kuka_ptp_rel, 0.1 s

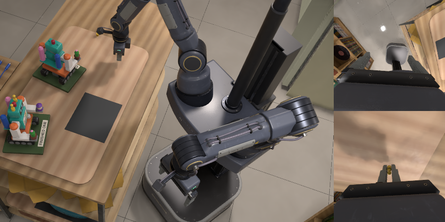R joints 41 19 -28 120 1 25 -28, 195 -502 902, 0 0 -100, -63 -78 0, 12. L joints -13 20 0 79 -20 86 16, 475 198 1190, 0 0 -100, 0 -100 0, 110. Torso joints 579. Base. Camera 860 433 2237, -42 -36 -83, -79 60 13

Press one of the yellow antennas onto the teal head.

R: PTP_REL {A1 -3.81, A2 -1.46, A3 -1.20, A4 -1.90, A5 -1.98, A6 3.45, A7 4.95}
R: GRIP(0.0)
